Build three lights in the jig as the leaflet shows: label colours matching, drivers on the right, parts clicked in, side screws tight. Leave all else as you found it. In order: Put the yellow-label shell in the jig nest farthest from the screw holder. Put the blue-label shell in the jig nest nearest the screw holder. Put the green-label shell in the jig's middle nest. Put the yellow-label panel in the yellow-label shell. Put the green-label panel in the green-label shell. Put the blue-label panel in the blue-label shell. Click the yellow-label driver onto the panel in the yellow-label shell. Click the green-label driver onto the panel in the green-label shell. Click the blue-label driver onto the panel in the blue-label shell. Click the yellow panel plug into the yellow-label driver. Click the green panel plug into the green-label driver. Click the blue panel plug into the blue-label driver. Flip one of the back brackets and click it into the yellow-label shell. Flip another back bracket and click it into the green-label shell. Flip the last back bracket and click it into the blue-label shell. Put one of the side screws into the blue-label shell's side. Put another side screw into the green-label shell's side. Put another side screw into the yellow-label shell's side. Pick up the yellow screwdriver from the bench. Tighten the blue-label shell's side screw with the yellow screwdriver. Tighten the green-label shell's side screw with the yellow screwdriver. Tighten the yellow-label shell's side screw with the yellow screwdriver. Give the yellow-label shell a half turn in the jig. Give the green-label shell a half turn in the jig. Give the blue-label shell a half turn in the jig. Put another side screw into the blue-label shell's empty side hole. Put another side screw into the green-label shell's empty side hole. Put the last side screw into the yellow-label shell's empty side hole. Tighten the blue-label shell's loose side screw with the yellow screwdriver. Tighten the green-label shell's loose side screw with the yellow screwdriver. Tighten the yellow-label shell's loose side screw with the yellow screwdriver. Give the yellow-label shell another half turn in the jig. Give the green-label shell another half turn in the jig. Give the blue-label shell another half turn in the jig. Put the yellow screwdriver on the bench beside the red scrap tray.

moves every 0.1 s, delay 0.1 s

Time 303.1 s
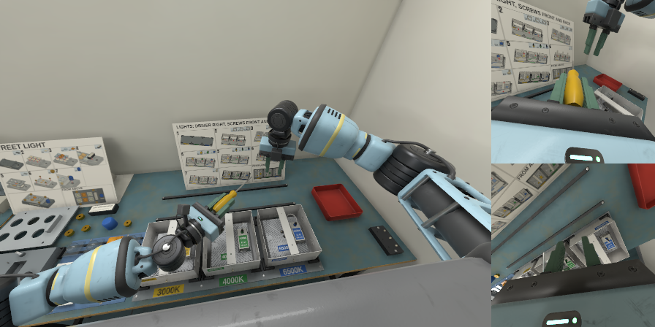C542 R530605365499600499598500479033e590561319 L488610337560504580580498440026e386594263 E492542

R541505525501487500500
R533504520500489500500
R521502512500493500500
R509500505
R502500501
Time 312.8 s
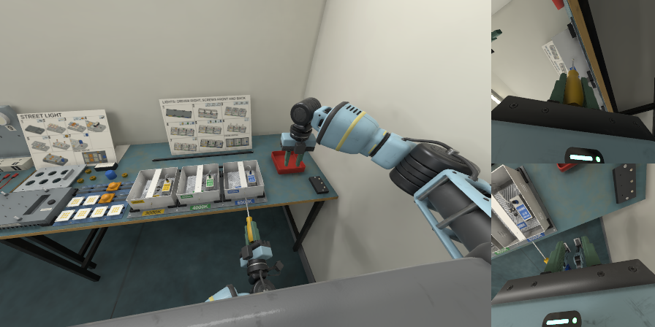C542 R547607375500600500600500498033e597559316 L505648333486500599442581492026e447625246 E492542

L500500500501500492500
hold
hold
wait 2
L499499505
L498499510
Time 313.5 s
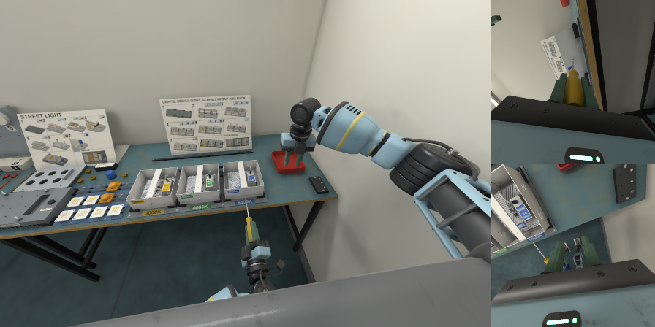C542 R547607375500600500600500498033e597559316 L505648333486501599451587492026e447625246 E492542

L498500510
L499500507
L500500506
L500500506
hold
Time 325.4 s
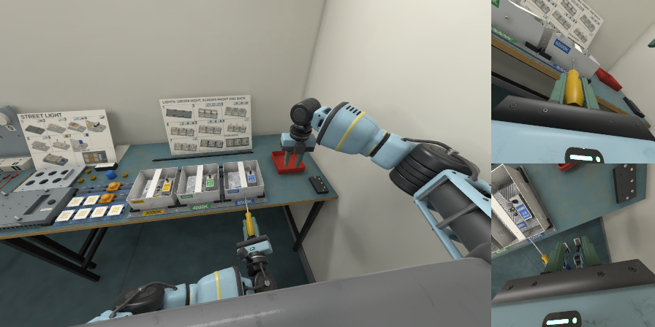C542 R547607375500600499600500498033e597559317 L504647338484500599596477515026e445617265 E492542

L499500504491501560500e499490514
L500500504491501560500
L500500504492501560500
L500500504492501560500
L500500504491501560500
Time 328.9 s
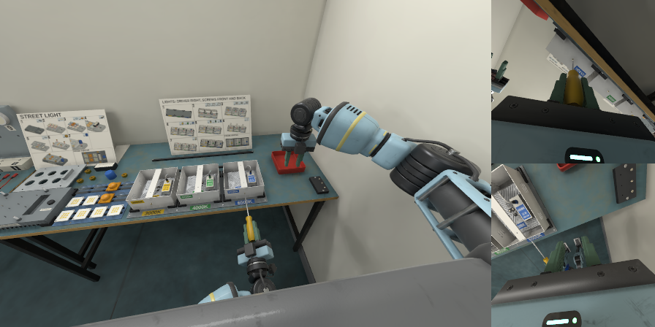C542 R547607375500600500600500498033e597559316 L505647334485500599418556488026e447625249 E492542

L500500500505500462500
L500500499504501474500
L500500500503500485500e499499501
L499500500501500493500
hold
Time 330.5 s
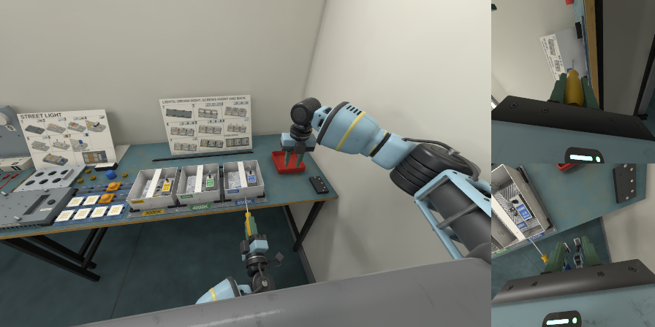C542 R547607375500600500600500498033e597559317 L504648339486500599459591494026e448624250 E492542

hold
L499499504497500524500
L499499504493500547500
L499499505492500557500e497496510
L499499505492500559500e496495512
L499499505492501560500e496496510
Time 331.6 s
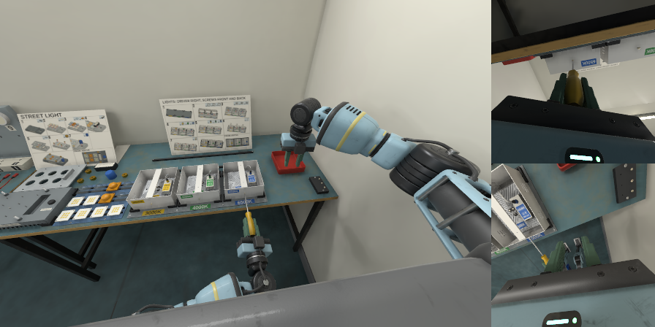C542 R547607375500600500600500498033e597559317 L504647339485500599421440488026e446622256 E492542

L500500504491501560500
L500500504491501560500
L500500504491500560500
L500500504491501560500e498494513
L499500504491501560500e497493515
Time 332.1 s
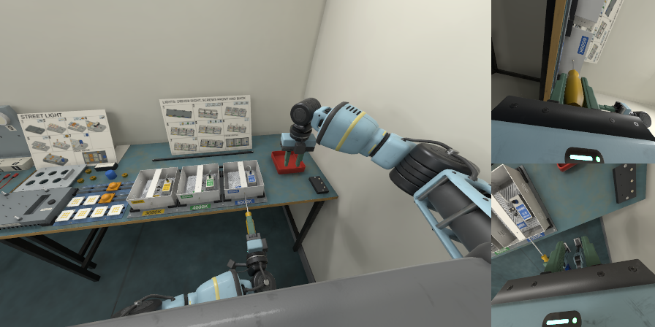C542 R547607375500600500600500498033e597559317 L504647339484500599508400501026e446620260 E492542

L499500504491501560500e497493514
L499500504492501560500e499493513
L500500504492500561500e499492513
L500500504491500561500e500492514
L500500504491500560500e499491514
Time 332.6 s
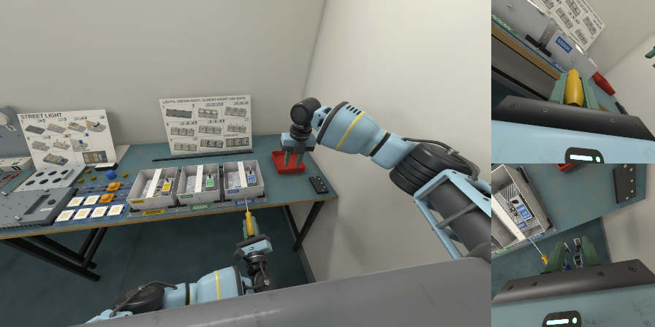C542 R547607375500600500600500498033e597559317 L504647339485500599592464514026e445617266 E492542

L499500504492501560500e499490514
L499500504492501560500e500490514
L499499504491501560500e500489514
L500499504491500560500e502489515
L500500504492501561500e503488515
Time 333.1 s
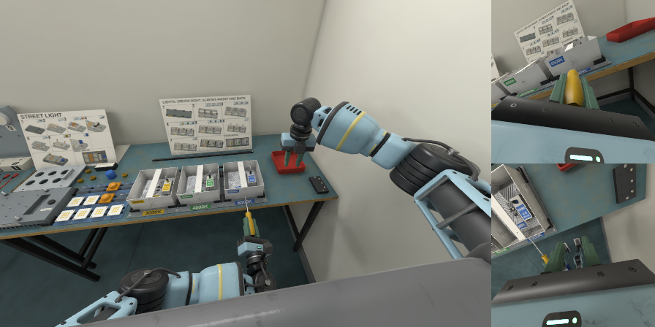C542 R547607375500600500600500498033e597559317 L504647339485500599564576510026e446611274 E492542

L500500503493501558500e503488514
L500499500495501538500
L501499496498501513500
L501501490503500483500
L502501486506500458500
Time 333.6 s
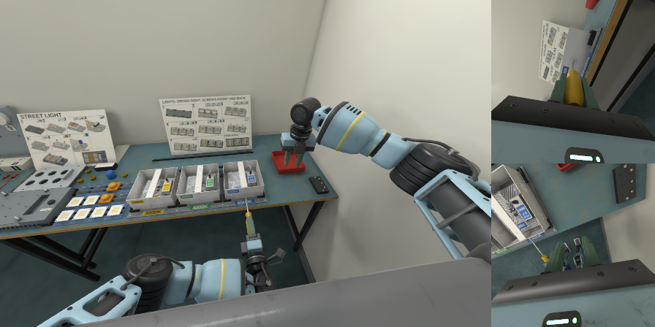C542 R547607375500600500600500498033e597559316 L504647338486500599504600501026e446608277 E492542

L501501490507500447500
L500500497508500445500
L500500500508500444500e498508489
L500500500508500444500
L500499500508500444500
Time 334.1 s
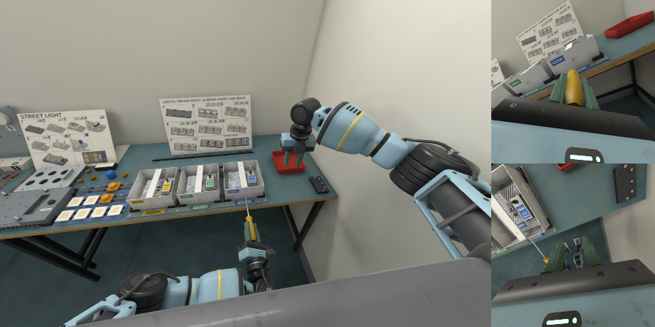C542 R547607375500600500600500498033e597559316 L505648334485500599582556512026e445614270 E492542

L499500499508500445500
L500500500508500445500
L500500500508500445500e500505491
L500500500508500444500
L500500500508500444500
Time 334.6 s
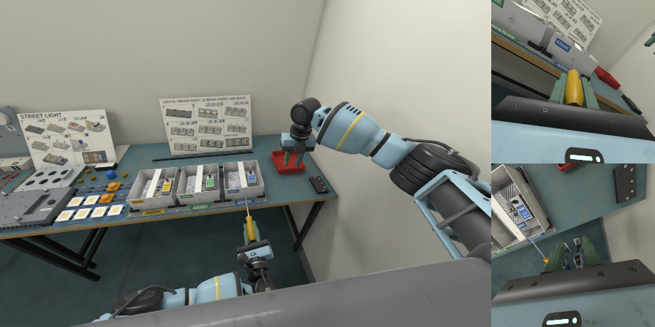C542 R547607375500600500600500498033e597559316 L505648334485500599589456513026e444618264 E492542

L500500500508500444500
L500500500508500444500e500504492
L500500500508500445500
L500499500508500445500
L500499500508500444500
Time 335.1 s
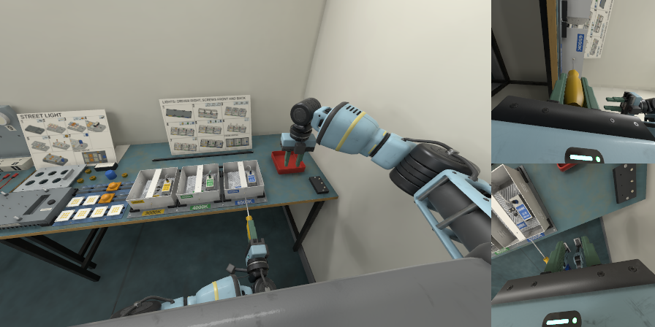C542 R547607375500600500600500498033e597559316 L505648334485500599496400499026e445622257 E492542

L500500499508501444500e500503493
L500500500508501445500
L500500500508500445500
L500500500507500444500
L501500500507500444500e501503494
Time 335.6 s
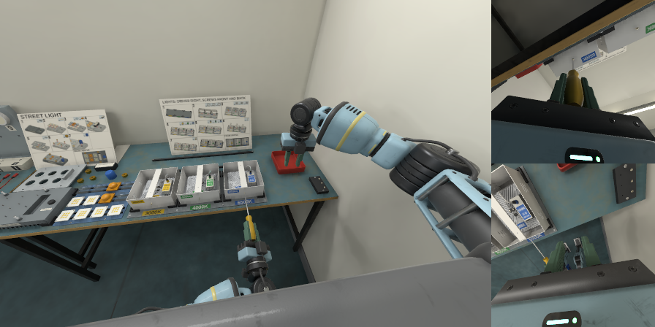C542 R547607375500600500600500498033e597559316 L505648335485500599417445488026e446623253 E492542

L500500500508500444500
L500500500508500444500
L500500500508500445500e501501495
L500499500508500446500
L500500500507500452500
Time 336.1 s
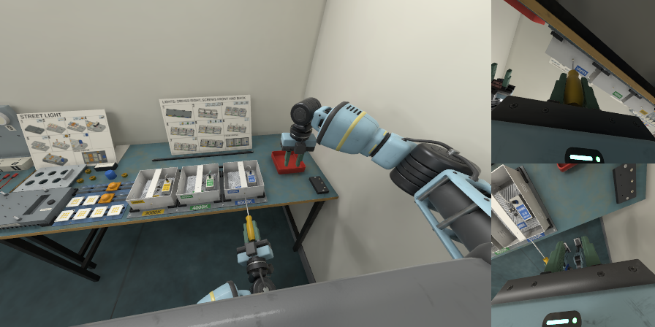C542 R547607375500600500600500498033e597559316 L505647334486501599412546487026e446624250 E492542

L500500499506500461500
L500500500504500474500
L500500500502500484500
L500500500501500492500
hold
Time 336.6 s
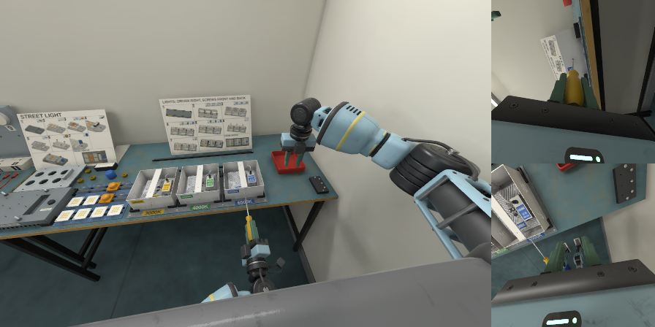C542 R547607375500600500600500498033e597559316 L505648334486500599456590493026e447625247 E492542

hold
hold
hold
L499499505
L498499510
L498499510
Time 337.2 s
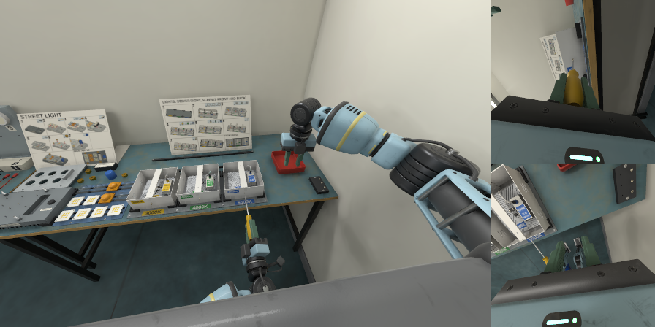C542 R547607375500600500600500498033e597559316 L505647336486500599458591494026e448625248 E492542

L499500507
L499500506
L499500506
hold
hold
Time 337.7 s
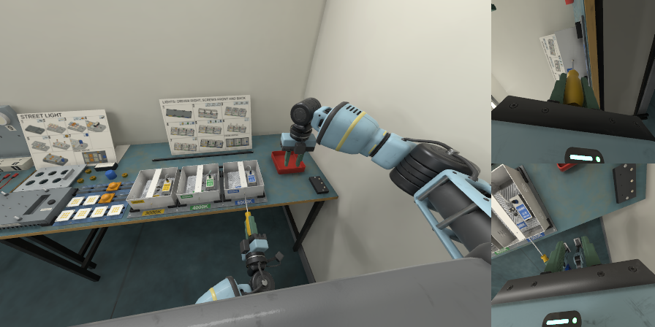C542 R547607375500600500600500498033e597559317 L504647339485500599458591494026e448624250 E492542

hold
L499500504497500524500e497497508
L499500504493500549500
L499499505492501559500
L499499505491501560500
L499500505491500560500e497496510
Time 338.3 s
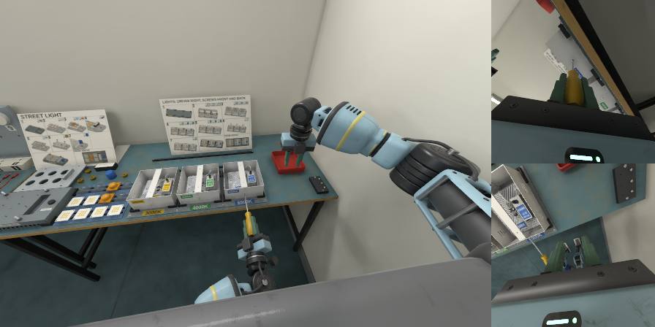C542 R547607375500600500600500498033e597559317 L504648339486500599416553488026e447624252 E492542

L500500505492500560500e497495512
L499500504492500560500e497496511
L499500504491501560500e497496510
L499500504491501560500e497495510
L499500504491500560500e498495511
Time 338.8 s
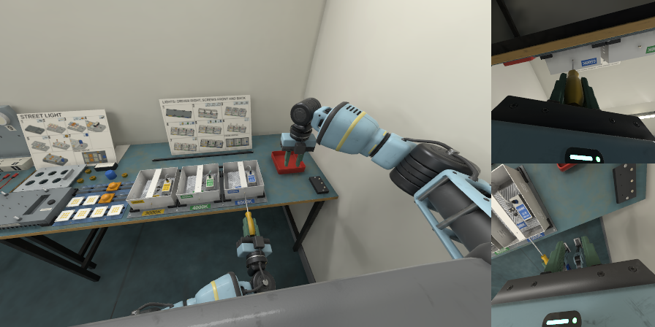C542 R547607375500600500600500498033e597559317 L504647339485500599416447487026e446622256 E492542

L500500504491500560500e499495511
L499500504491500560500e499495511
L499500504491500561500e498494512
L499500504492500561500e498494512
L499500504492500560500e499494512
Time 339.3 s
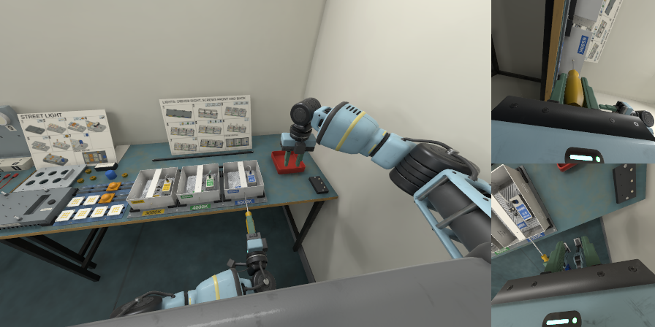C542 R547607375500600500600500498033e597559317 L504647339485500599511401502026e445619261 E492542

L499499504491500560500e499493513
L499499504491500560500e499492513
L499500504492500561500e500491513
L499500504492500560500e500491514
L499500504492500560500
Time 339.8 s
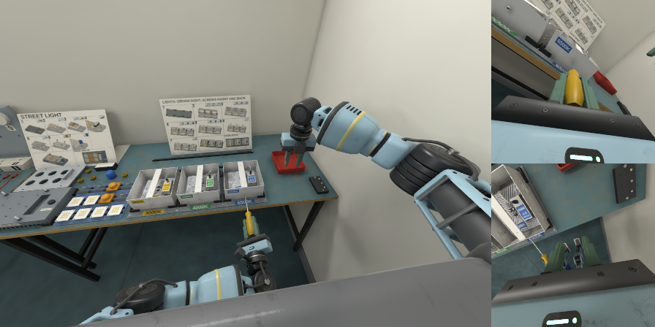C542 R547607375500600500600500498033e597559317 L504647339485500599593467515026e445616267 E492542

L499500504492501560500
L499499504491501561500
L500499504492500561500
L500500504492500560500e504486516
L500499504492501560500
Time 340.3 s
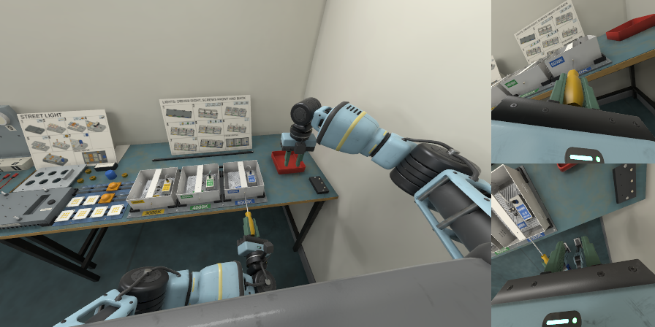C542 R547607375500600500600500498033e597559317 L504647339485500599562578510026e446610275 E492542

L500499503492501557500
L500500500495501536500
L501500495499501510500
L501500489503501480500
L502501486506500456500
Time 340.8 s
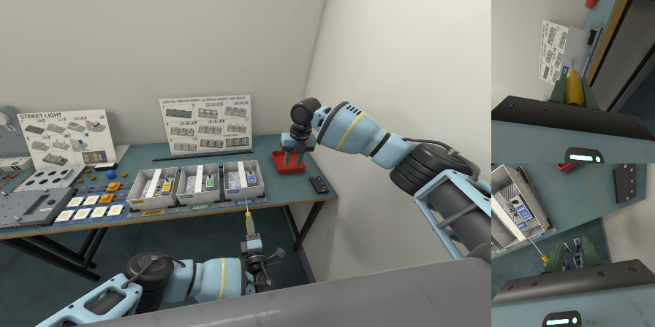C542 R547607375500600500600500498033e597559316 L504647338486500599504600501026e447607278 E492542

L501500491508500446500
L500500497508500445500e498510488
L500500500508500444500
L500500501508500444500
L500500500508500445500
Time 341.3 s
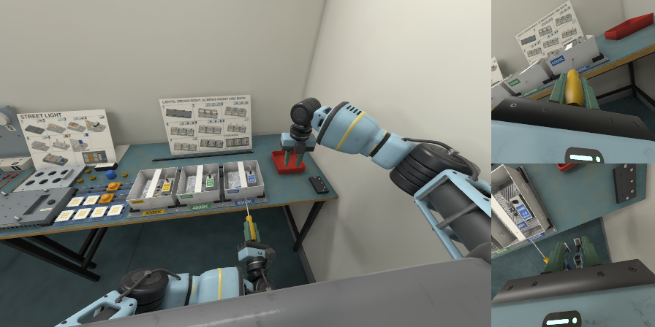C542 R547607375500600500600500498033e597559316 L505647335485500599583555512026e445613271 E492542

L500499500508500445500e499507489
L500500500508500444500
L499500500508500444500
L499500499508500444500e499506490
L500500500508500444500
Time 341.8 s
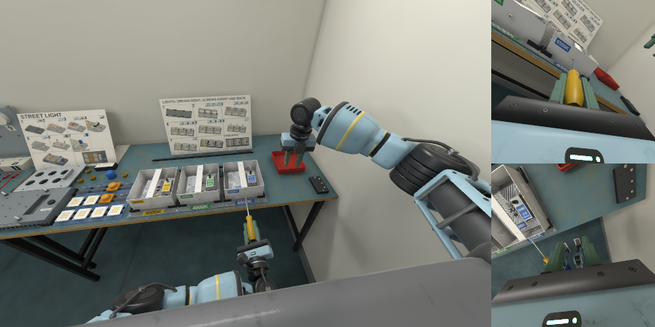C542 R547607375500600500600500498033e597559316 L505648335485500599588454513026e444618264 E492542

L501500500508500444500
L501500500508500445500
L500500500508500445500e500504492
L500500500508501444500
L500499500508500444500
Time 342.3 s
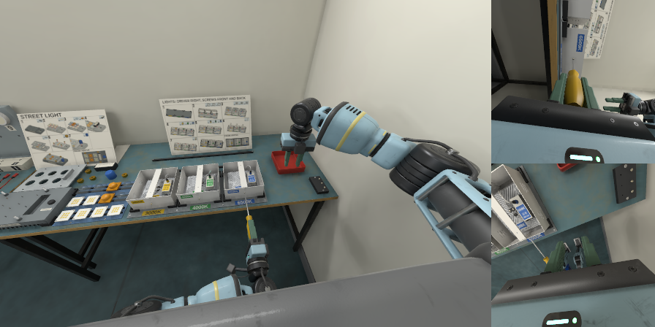C542 R547607375500600500600500498033e597559316 L505648335485500599504400501026e445621259 E492542

L500500500507500445500
L500500500508500444500e500503493
L500500499508500445500
L500500500508500445500
L500500500508501444500e500502494
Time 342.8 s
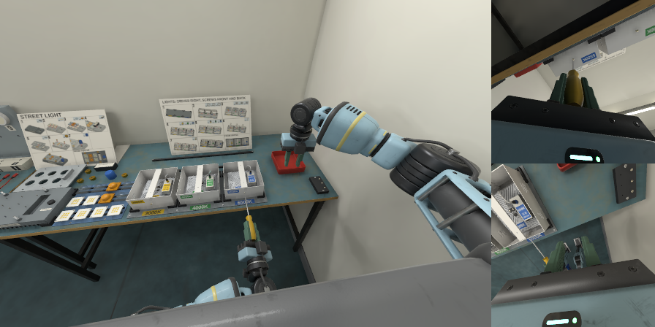C542 R547607375500600500600500498033e597559316 L505648334485501599411456487026e446623253 E492542

L500500500508501444500
L500499500508500445500
L500500500508500445500
L500500500508500446500e501501496
L500500500507500453500
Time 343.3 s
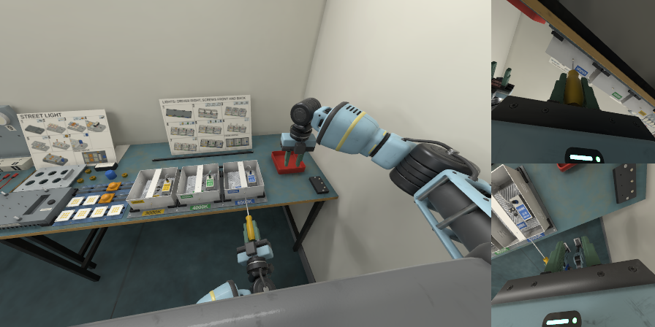C542 R547607375500600500600500498033e597559316 L505648335486500599418556488026e447624250 E492542

L500500500505500462500
L500500499503500474500
L500499500502500484500
hold
L500500500501500498500
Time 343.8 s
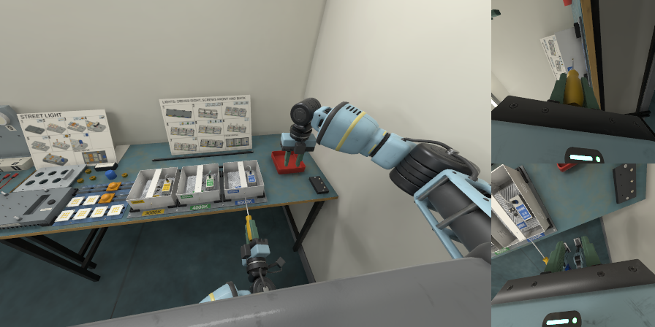C542 R547607375500600500600500498033e597559316 L505647335486500599458591494026e447625248 E492542

hold
hold
hold
L499499505
L498499510
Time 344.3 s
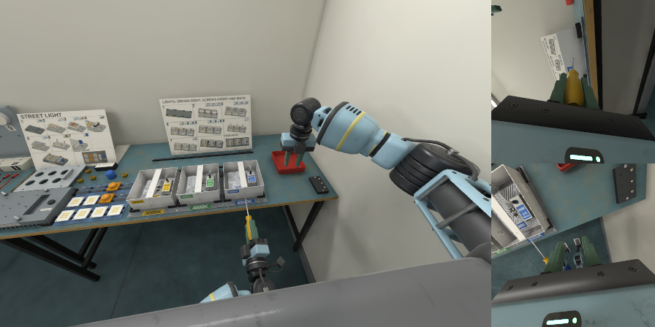C542 R547607375500600500600500498033e597559316 L505648335486500599459591494026e447625248 E492542

L498499510
L498500507
L499501506
L499500506
hold
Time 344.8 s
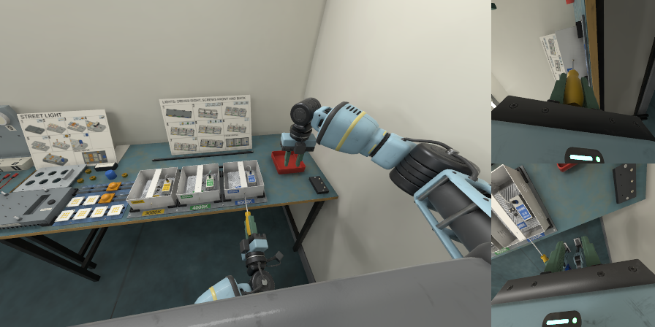C542 R547607375500600500600500498033e597559317 L504647339485499599459591494026e448624251 E492542

hold
L499500504
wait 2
L500500501
L500500498
L501500498
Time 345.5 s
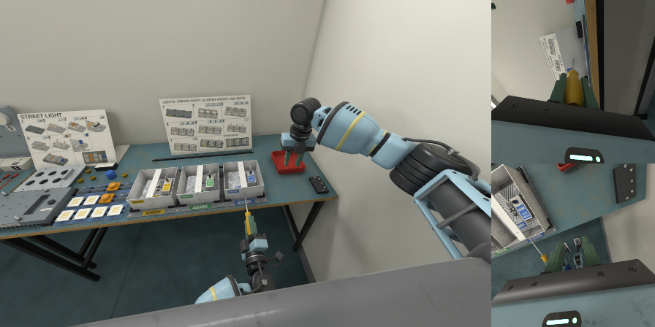C542 R547607375500600500600500498033e597559317 L504647339485500599459591494026e448624250 E492542

L501500500
L500500503
L499500505
L499500505
hold
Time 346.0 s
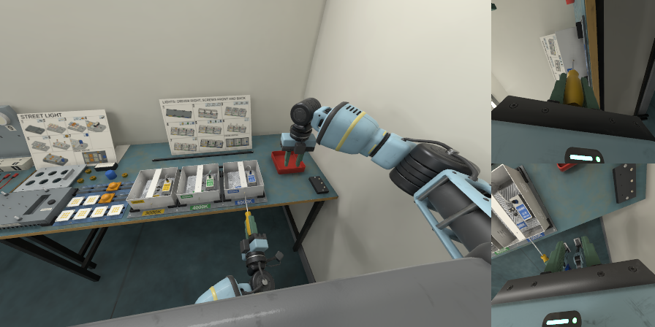C542 R547607375500600500600500498033e597559317 L504647339485499599459591494026e448624251 E492542

hold
L499500505496500524500e497498507
L499500505493500548500e496497509
L499500505491500557500e496497509
L499500505491500558500e496496509
L499500505491501559500e497496509
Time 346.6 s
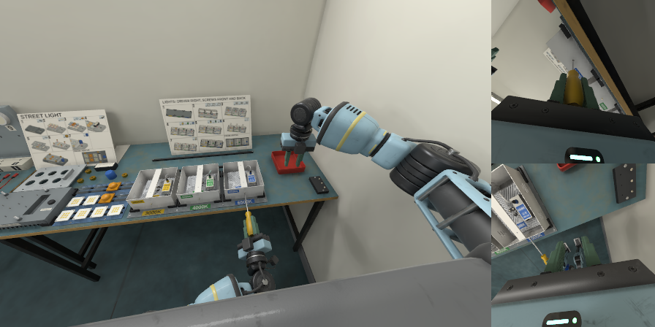C542 R547607375500600500600500498033e597559317 L504647339485500599417555488026e447623253 E492542

L499501505491501558500e497496509
L499501504492500558500e497496510
L499501504492500558500
L499500504491500559500
L499499504491500559500
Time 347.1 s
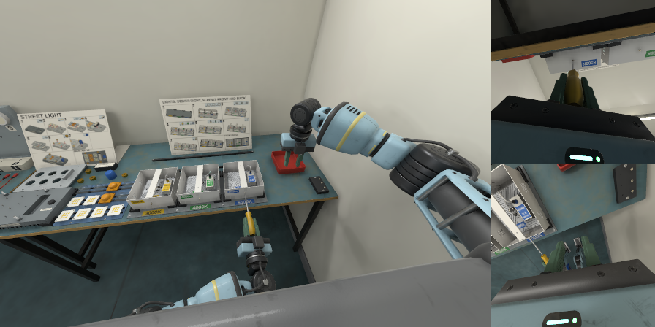C542 R547607375500600499600500498033e597559316 L504648339485500599413452487026e446622257 E492542

L499500504491500559500e497494512
L499500504492500558500e498493513
L499500504492500558500e498494512
L499500503492500558500e498494511
L499499503492501558500
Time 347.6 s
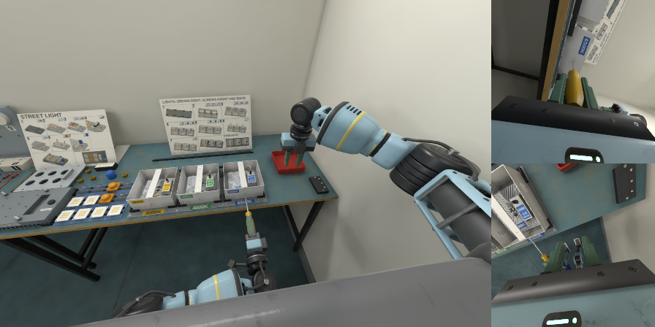C542 R547607375500600500600500498033e597559317 L504648339484500599502400501026e446619262 E492542

L500499503492501559500
L500500503492500559500
L501500503492500559500e501491514
L500499503492501559500
L500500502492501556500
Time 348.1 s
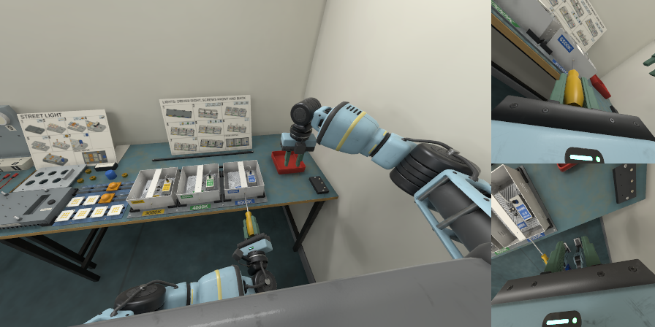C542 R547607375500600500600500498033e597559317 L505647339485500599592464514026e445615268 E492542

L499500498495500535500
L500500493498500513500
L501501487
L502502484
L502502490
